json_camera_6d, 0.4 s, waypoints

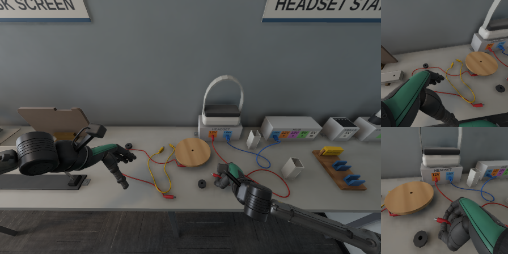R 102 192 544, -49 46 75, 49 -56 67, 0, tips 18 35 106, 19 56 108, 6 43 67, -10 40 60, -21 40 54. L -194 134 448, 48 73 48, 18 46 -87, 96, tips 15 12 123, 21 -106 124, 4 -106 125, -13 -107 122, -28 -104 102. Base. Head 0 35. Camera 522, 0 -75 -66
{"right": {"position": [0.102, 0.192, 0.544], "rotation": [-0.721, -0.691, -0.047, 0.494, -0.560, 0.665], "gripper": 0.000, "thumb": [0.018, 0.035, 0.106], "index": [0.019, 0.056, 0.108], "middle": [0.006, 0.043, 0.067], "ring": [-0.010, 0.040, 0.060], "little": [-0.021, 0.040, 0.054]}, "left": {"position": [-0.194, 0.134, 0.448], "rotation": [0.855, -0.510, -0.089, 0.183, 0.458, -0.870], "gripper": 0.096, "thumb": [0.015, 0.012, 0.123], "index": [0.021, -0.106, 0.124], "middle": [0.004, -0.106, 0.125], "ring": [-0.013, -0.107, 0.122], "little": [-0.028, -0.104, 0.102]}, "base": [0.000, 0.000, 0.000], "head": [0.001, 0.612]}

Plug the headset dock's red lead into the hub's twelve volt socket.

{"right": {"position": [0.102, 0.180, 0.535], "rotation": [-0.721, -0.691, -0.048, 0.493, -0.560, 0.665], "gripper": 0.000, "thumb": [0.018, 0.036, 0.105], "index": [0.019, 0.055, 0.106], "middle": [0.006, 0.044, 0.067], "ring": [-0.010, 0.041, 0.059], "little": [-0.022, 0.041, 0.054]}, "left": {"position": [-0.194, 0.134, 0.448], "rotation": [0.855, -0.510, -0.089, 0.183, 0.457, -0.870], "gripper": 0.096, "thumb": [0.015, 0.012, 0.123], "index": [0.021, -0.106, 0.124], "middle": [0.004, -0.106, 0.125], "ring": [-0.013, -0.107, 0.122], "little": [-0.028, -0.104, 0.102]}, "base": [0.000, 0.000, 0.000], "head": [0.001, 0.612]}
